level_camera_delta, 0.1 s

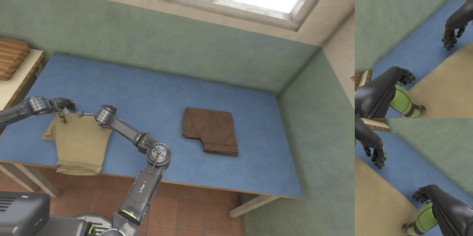R -203 956 614, -7 100 0, -8 -1 100, 70, tips 15 4 125, 21 88 126, 4 88 125, -13 89 122, -27 85 110. L -382 957 626, 6 100 0, -20 1 -98, 70, tips 15 -4 125, 21 -89 126, 4 -88 125, -13 -89 121, -27 -83 111. Base. Camera 983, 15 81 57, 98 -18 0

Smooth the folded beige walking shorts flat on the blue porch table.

R500489498500500500481t500510500i500489500m500488500r500488500l500494499 L501489498500500500482t500490500i500511500m500512500r500512500l499505499
